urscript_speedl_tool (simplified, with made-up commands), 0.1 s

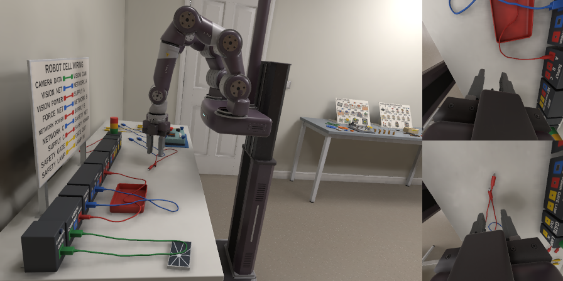R -214 391 1201, 0 100 1, -99 0 -11, 36. L -176 372 989, 1 100 0, -98 1 22, 36. Base. Camera 1322, 3 29 96, 99 -12 0

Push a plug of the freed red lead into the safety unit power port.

right: speedl(in_tool([0.024, -0.002, 0.180, 0.00, 0.00, 0.00]), a=5)
right: rq_move(156)
left: speedl(in_tool([-0.010, 0.008, 0.015, 0.00, 0.00, 0.00]), a=5)
left: rq_move(158)
set_base([0.000, 0.000, 0.00])
